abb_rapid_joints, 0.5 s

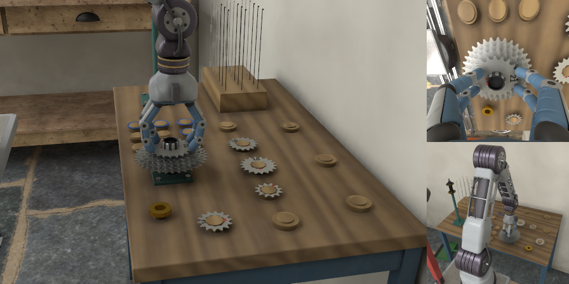R joints 0 26 127 1 29 2, 730 4 78, -3 1 -100, 100 -3 -3, 53, tips 19 -30 145, 18 38 146, -18 38 146, -18 -43 146. Torso joints 320. Base. Camera 599 -937 519, 20 88 -42, 98 -22 1
MoveAbsJ [-0.2,25.8,126.9,0.8,29.0,1.5], vmax, fine, tool0;
g_MoveTo 52.7;
Set_thumb [18.6,-30.4,145.3];
Set_index [18.4,38.4,146.3];
Set_middle [-18.4,37.9,146.3];
Set_ring [-18.4,-43.4,146.5];
Set_torso [320.1];
Set_base [0.0,0.0,0.0];

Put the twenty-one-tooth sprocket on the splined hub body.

MoveAbsJ [-0.3,25.9,126.9,1.1,28.8,1.5], vmax, fine, tool0;
g_MoveTo 91.1;
Set_thumb [18.7,-54.9,146.5];
Set_index [18.4,54.7,146.6];
Set_middle [-18.4,55.2,146.6];
Set_ring [-18.4,-55.3,146.9];
Set_base [0.0,0.1,0.0];
